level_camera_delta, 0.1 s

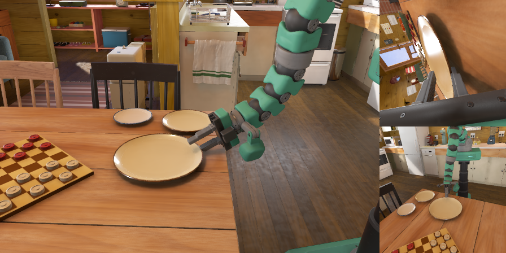R 18 430 743, -87 41 -28, 39 91 12, 29. Camera 459, 0 45 90, 100 -1 0

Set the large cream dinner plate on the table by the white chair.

R500500500500500500471
